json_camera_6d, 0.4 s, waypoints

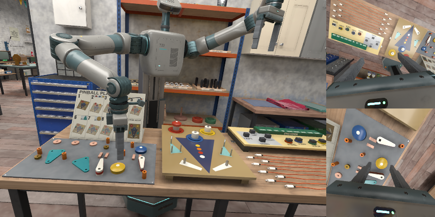R -174 169 647, -7 95 31, 32 32 -89, 71. L 485 -296 785, -7 95 30, -87 9 -48, 128. Base. Camera 452, 7 -95 -30
{"right": {"position": [-0.174, 0.169, 0.647], "rotation": [0.944, -0.033, 0.329, 0.322, 0.316, -0.892], "gripper": 0.071}, "left": {"position": [0.485, -0.296, 0.785], "rotation": [0.485, 0.298, -0.822, -0.872, 0.087, -0.482], "gripper": 0.128}, "base": [0.000, 0.000, 0.000]}

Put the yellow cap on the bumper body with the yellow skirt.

{"right": {"position": [-0.185, 0.238, 0.661], "rotation": [0.944, -0.033, 0.330, 0.324, 0.305, -0.896], "gripper": 0.071}, "left": {"position": [0.486, -0.296, 0.786], "rotation": [0.485, 0.299, -0.822, -0.872, 0.086, -0.483], "gripper": 0.128}, "base": [0.000, 0.000, 0.000]}
